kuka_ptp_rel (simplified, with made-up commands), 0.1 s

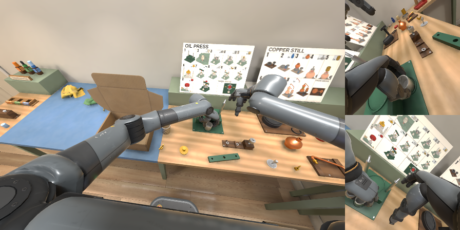R joints 44 80 -52 119 51 -60 59, 597 -269 212, 1 -1 -100, 100 0 1, 93, tips 17 -8 123, 29 101 125, 6 101 125, -13 40 67. L joints 60 7 -63 61 70 -50 -23, 580 -176 46, 0 0 -100, -21 98 0, 39, tips 17 -17 124, 26 -72 125, 6 -74 125, -13 -42 57. Torso joints 693. Base. Camera 127 9 644, 65 8 -76, 12 -99 0

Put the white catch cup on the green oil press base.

R: GRIP(92.3)
L: GRIP(44.0)
L: SET_thumb({thumb_x 0.0, thumb_y 1.1, thumb_z 0.0})
